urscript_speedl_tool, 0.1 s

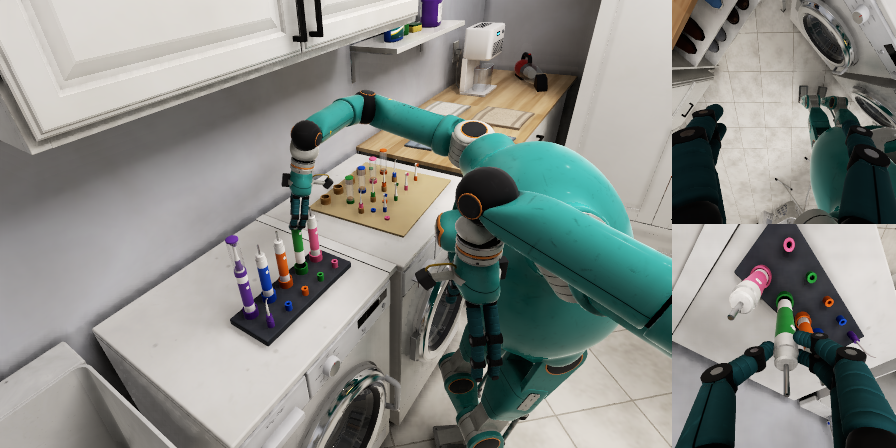R -151 584 903, -23 97 -7, 24 -1 -97, 18, tips 0 -18 146, 12 18 147, -12 17 147. L 164 495 430, 0 100 -1, -9 1 100, 126, tips 0 75 145, 12 -74 147, -12 -74 147. Base. Camera 772, -4 55 83, 100 7 0

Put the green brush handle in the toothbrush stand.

speedl(in_tool([0.002, 0.002, 0.009, 0.00, 0.00, 0.00]), a=5) # right
rq_move(247) # right
set_thumb([0.000, 0.000, 0.000]) # right
set_index([0.000, 0.000, 0.000]) # right
set_middle([0.000, 0.000, 0.000]) # right
speedl(in_tool([0.000, 0.000, 0.000, 0.00, 0.00, 0.00]), a=5) # left
rq_move(0) # left
set_thumb([0.000, 0.000, 0.000]) # left
set_index([0.000, 0.000, 0.000]) # left
set_middle([0.000, 0.000, 0.000]) # left
set_base([0.000, 0.000, 0.00])
